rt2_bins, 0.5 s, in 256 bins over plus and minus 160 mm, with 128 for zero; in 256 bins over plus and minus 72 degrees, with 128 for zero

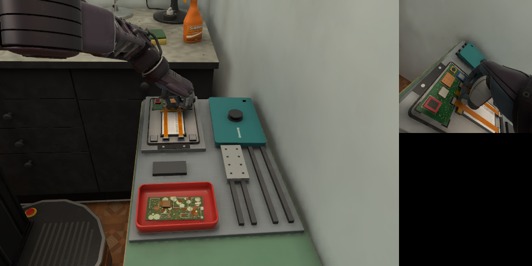R 547 -24 905, 1 -1 -100, 100 -1 1, 0, tips 14 30 90, 16 47 91, 5 36 61, -8 34 54, -18 33 48. Base. Camera 520 -646 1317, 10 78 -61, 99 -9 5

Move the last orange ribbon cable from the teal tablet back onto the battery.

0 128 128 128 128 128 128 233 129 124 128 127 134 128 128 128 128 128 128 129 128 128 129 128 128 128
